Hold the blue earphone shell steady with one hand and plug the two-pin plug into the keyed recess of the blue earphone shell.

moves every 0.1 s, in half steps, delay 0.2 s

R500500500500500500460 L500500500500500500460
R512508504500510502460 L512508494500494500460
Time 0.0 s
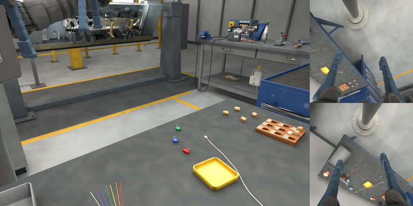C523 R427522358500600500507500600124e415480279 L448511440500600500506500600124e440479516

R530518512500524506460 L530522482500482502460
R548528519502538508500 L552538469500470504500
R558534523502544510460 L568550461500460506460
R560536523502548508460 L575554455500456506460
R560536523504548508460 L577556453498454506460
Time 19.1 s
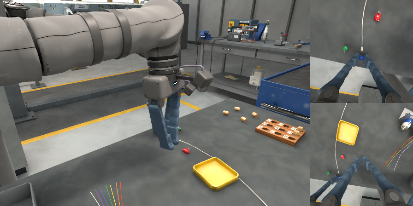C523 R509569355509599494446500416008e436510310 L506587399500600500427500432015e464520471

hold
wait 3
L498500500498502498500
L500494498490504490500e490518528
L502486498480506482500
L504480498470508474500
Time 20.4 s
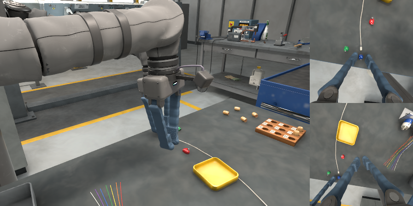C523 R510569355509599495446500416008e436510310 L506584399516597481423500436026e459527485

L500486498458512470500
L500488498458510470500
L500488498456510473500
R500500502 L502490498456506473500
R502504518500502500500 L502492500456502473500
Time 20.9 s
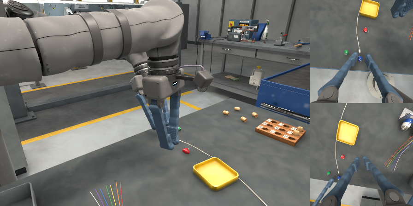C523 R510569355509599495446500416008e436510310 L506581398532583453417500444026e447537502

R504508536500504500500 L502494500456498473500
R509514562500506500500 L500496500456494471500
R513516582500508500500 L500498500456490471500
R515522604500508500500 L500500500458486470500
R517524618500510500500 L500502500460482470500
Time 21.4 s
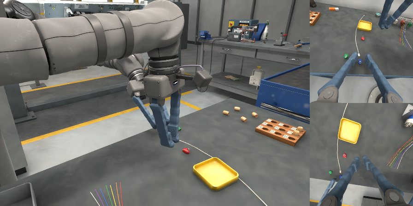C523 R510570360509599495445500417008e437510314 L507579398545557431416500445026e432548512

R517528622498510500500 L500504500462478470500e392618463
R517530616498510498500 L498506500464476470500e373638435
R513538596500508498500 L500510504466472470500e361644408
R511546572500506498500 L502514506470470470500e361630392
R506546542500504498500 L502516508474472474500e377604391
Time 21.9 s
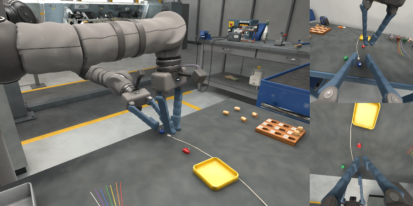C523 R513575382507600494439499421008e440512338 L507579397562526426423500436026e413567510

R504540522 L500516506480476478500e403574405
R502526508 L500510504488484486500e437544435
hold
hold
R500502500 L500502500
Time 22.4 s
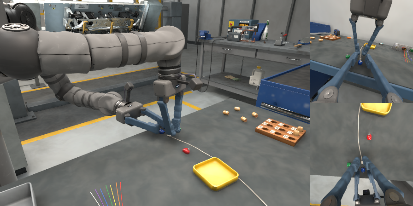C523 R515583392508599493437500422008e439515352 L507582398576502435435500424026e391587492

hold
hold
hold
R498504498500502500500 L502504500500500500495
R498508496 L502508498500498500500
R498514496 L502508498
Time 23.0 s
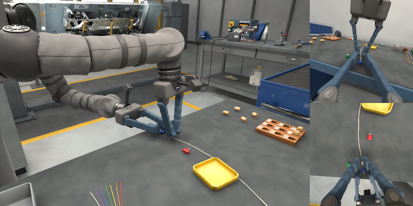C523 R515584392508599493437500422008e439516352 L507582398577500436436500423026e390588490

R498516498500502500500 L502508498
R500514498
R500512500
L500502500
hold
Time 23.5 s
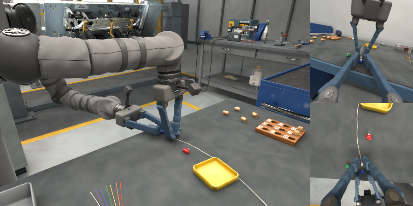C523 R514587391508599493436500423008e439517351 L507583398577500437437500423021e389588489

hold
hold
R500504500
hold
hold
R500502500
R500500502
R500502502
hold
R500504502
hold
hold
R500504502500500500495 L500502500500500500490
L500502500500500500490
L500502500500500500490
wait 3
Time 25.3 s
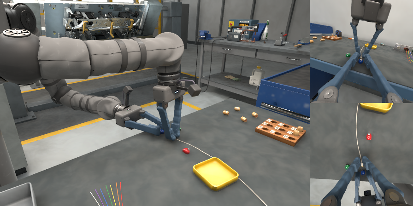C523 R515587391508599493436500423004e439517351 L507583398577500437437500423019e389588489

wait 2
L500502502500500500509
hold
R500502500
R500498500
R500496500
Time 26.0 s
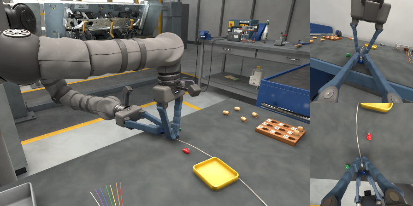C523 R515587391508599493436500423004e439517351 L507583398577500437437500423015e389588489

R500494500
hold
hold
hold
hold
R500500504500498500500 L500502500500500500490
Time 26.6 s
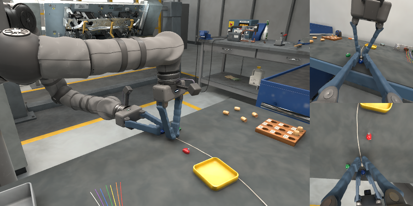C523 R514586391508599493436500423004e439517351 L507583398577500437437500423015e389588489

R498500506500496500500
R498500508
R496500508
hold
hold
hold
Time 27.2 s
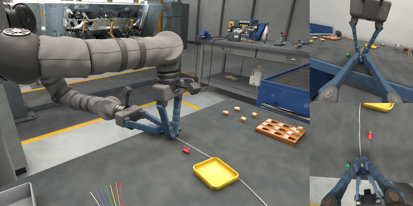C523 R514586393508599493437500422004e439517352 L507583398577499437437500423014e389588489

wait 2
R498500502
R496502504
R492502506498500502500
R492502506
R492500506
R492500506
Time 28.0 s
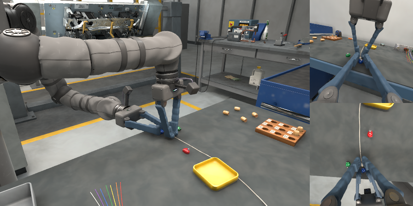C523 R513587393508599493437500422004e439517351 L507583398577499437437500423014e389588489

hold
hold
hold
hold
hold
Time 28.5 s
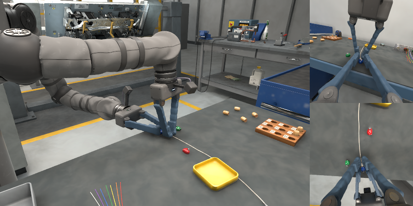C523 R512587394508599492437499422004e439517352 L507583398577500437437500423014e389588489

R496500502
R496500504
R494500504
R492502506
R492502508e502494494
R490502508e502490494
R490500510e502490494 L504502500
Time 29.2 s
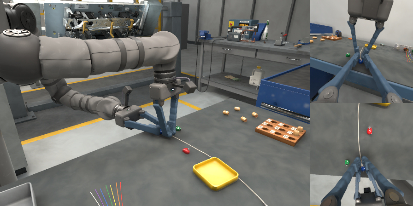C523 R512587394508599492437499422004e439517351 L507583398577500437437500423014e389588489

R488500510e502494496
hold
R490502510
hold
hold
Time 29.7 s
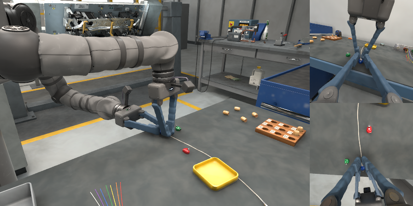C523 R511586395508599492437499422002e439516350 L506583398577500436436500423014e389588489

R496502506
R500502502
R504502498498500504500
R508500496496500504500
R508500494
hold
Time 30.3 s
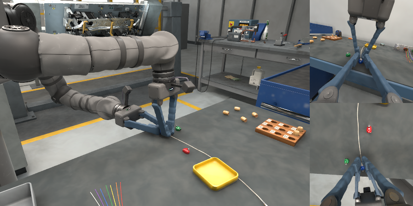C523 R511586395507599492437498422003e439515351 L507583398577500437437500423014e389588489

R502500496498500500500
hold
hold
hold
hold
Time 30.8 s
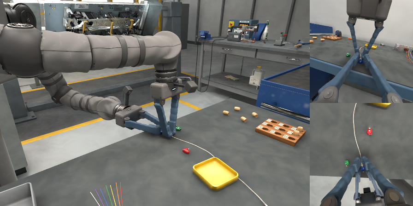C523 R512586394506599490437496423003e438515355 L507583398577499437437500423014e389588489

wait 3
R500500502502496502500
R500500502504492504500
R500500502504492504500
R498500502
R496500502
R496500504
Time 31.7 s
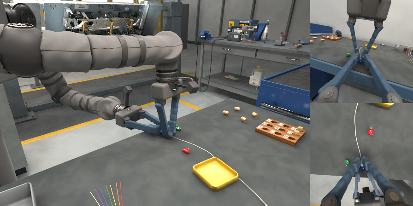C523 R512587394505600491439496420003e438515355 L507583398577500437437500423014e389588489

R494500506
R492500506
R490500508
R490500510
R490500510
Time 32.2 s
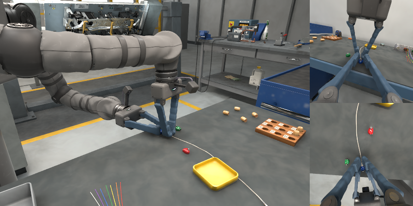C523 R512586395505599491440496420003e438515355 L507583398577500436436500423014e389588489

R488500512
hold
hold
hold
hold
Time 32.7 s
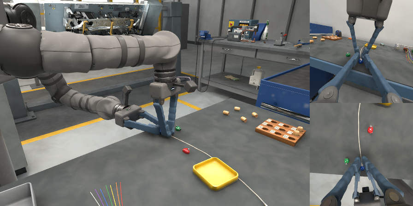C523 R510586395505599491440496420000e439515354 L506583399577500436436500423014e389588489

hold
hold
R498504502502500500504
hold
hold
hold
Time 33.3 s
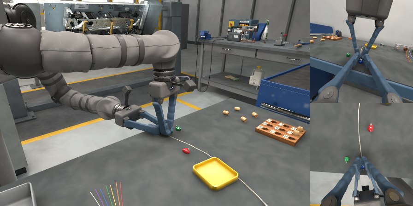C523 R510586396505600492440497420000e439515354 L506583399577500437437500423014e389588489

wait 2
R500504504
R502504502500502500500
R506504498502506500500
R508504496502508498500
hold
